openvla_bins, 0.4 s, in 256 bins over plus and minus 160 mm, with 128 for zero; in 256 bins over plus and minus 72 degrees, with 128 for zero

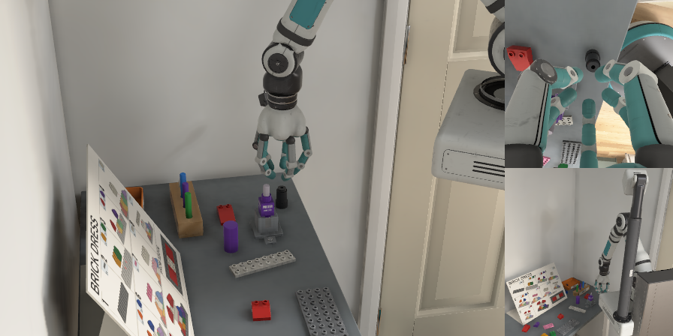R 60 1 1631, 0 87 50, 83 27 -48, 34, tips 0 -25 146, 24 -8 146, 15 20 147, -15 20 147, -23 -7 147. Base. Camera 1669, 0 -87 -50

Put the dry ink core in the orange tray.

108 123 66 129 138 134 26 128 133 126 121 130 125 124 123 125 132 122 125 135 130 125 128 128 128
